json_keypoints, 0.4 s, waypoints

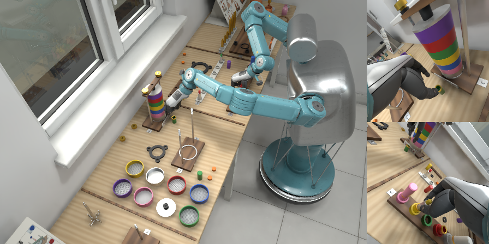R 440 -2 85, 2 0 -100, 98 -18 1, 3, tips 15 34 124, 16 59 125, 7 45 63. L 745 179 93, 13 -11 -99, -65 -76 0, 25, tips 15 -19 124, 15 -75 125, 6 -43 74. Base. Camera 467 1139 1177, 15 -63 -76, -98 -17 -5
{"right": {"points": [438.2, -1.9, 205.3, 428.9, 0.5, 85.2, 451.4, -3.6, 85.5], "thumb": [15.4, 33.9, 123.7], "index": [15.7, 58.6, 125.1], "middle": [6.9, 44.9, 63.0]}, "left": {"points": [729.6, 192.3, 211.1, 730.7, 162.0, 92.9, 759.7, 196.1, 92.9], "thumb": [15.3, -19.2, 124.3], "index": [15.0, -74.7, 125.2], "middle": [6.0, -43.2, 73.7]}, "base": [0.0, 0.0, 0.000]}

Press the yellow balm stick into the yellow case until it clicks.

{"right": {"points": [438.3, -2.1, 184.7, 430.3, 0.1, 64.6, 450.0, -3.5, 64.9], "thumb": [23.2, 80.9, 94.5], "index": [26.8, 13.2, 91.9], "middle": [6.9, 44.9, 62.6]}, "left": {"points": [729.6, 192.3, 211.1, 730.8, 162.0, 92.9, 759.6, 195.9, 92.8], "thumb": [15.4, -18.8, 123.6], "index": [14.8, -74.6, 125.2], "middle": [5.9, -43.5, 73.7]}, "base": [-0.1, -0.2, 0.000]}
